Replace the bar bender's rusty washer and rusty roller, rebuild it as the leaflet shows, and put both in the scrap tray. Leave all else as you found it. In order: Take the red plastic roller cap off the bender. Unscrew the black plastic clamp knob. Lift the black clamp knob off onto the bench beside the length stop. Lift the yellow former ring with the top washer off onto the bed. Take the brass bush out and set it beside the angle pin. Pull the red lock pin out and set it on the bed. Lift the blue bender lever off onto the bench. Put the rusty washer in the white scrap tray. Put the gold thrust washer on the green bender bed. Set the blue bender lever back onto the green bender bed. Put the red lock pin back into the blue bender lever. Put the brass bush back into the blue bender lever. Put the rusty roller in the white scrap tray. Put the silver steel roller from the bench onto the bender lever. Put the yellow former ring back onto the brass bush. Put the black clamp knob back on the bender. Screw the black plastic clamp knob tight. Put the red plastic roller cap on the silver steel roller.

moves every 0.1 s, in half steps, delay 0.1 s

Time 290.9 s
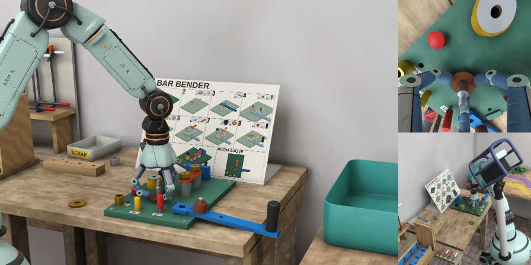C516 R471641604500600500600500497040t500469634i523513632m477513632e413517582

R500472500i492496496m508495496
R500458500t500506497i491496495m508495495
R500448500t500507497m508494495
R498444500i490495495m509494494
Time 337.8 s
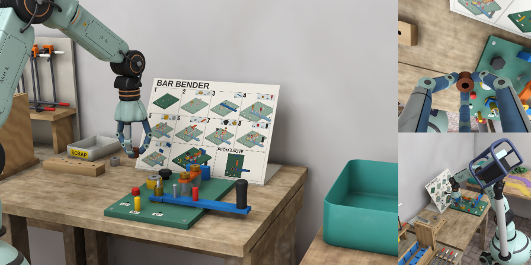C516 R448622647500600499580499440025t500480646i519511646m482511646e399514591

R440510588502474502500
R440510590502474502500
R438510592502476500500
R438510590500476500500
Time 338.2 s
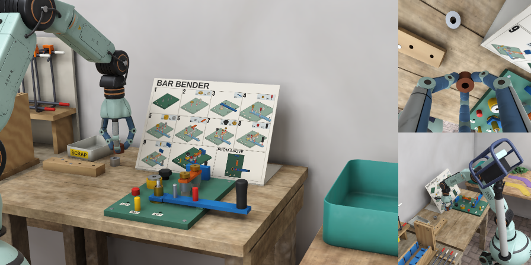C516 R435624667500600500590500456025t500480646i519511646m482510646e398519600

R438510590500476500500
R440510590502476500500
R440510590502476502500
R440508588502476502500
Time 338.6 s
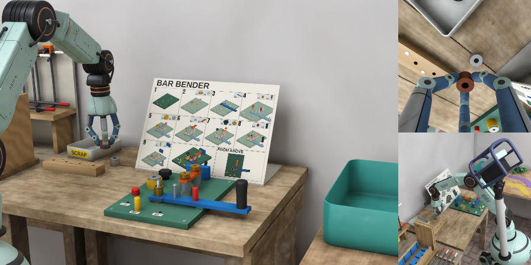C516 R421627687501600499596499473025t500480646i519511646m482510646e395527612

R440510588502478500500
R442510586500480500500
R446508580500484500500
R458506562502490500500
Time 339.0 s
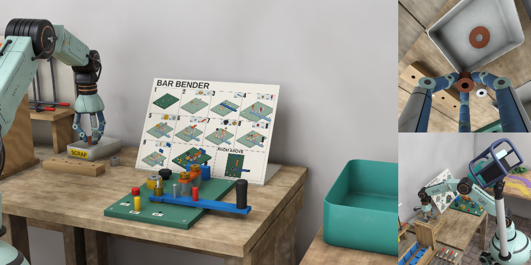C516 R409629704500600499599500488025t500480646i519511646m482510646e391540625

R472504542
R486502520502498500500
R496500506
hold
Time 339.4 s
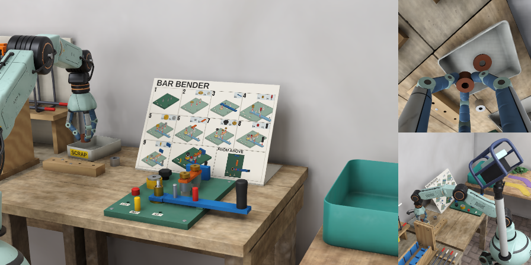C516 R401630716500600500600500495025t500480646i519511646m482510646e388550632

hold
R502518506
R502538510
R502546508500498500500
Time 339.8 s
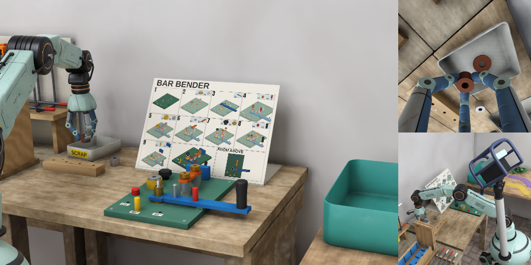C516 R401631717500600500600500495025t500480646i519511646m482510646e388551632

R500544502
R500534500
R500522498
R500510500
